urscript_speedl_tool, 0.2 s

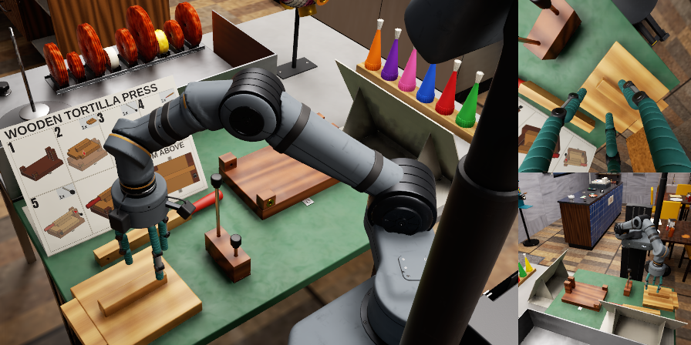R -203 889 758, 1 100 0, 51 0 -86, 74. Base. Camera 993, 1 65 76, 100 -2 0

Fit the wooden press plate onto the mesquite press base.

speedl(in_tool([-0.109, 0.013, 0.002, 0.00, 0.00, -0.29]), a=5)
rq_move(108)
set_base([0.000, 0.000, 0.00])
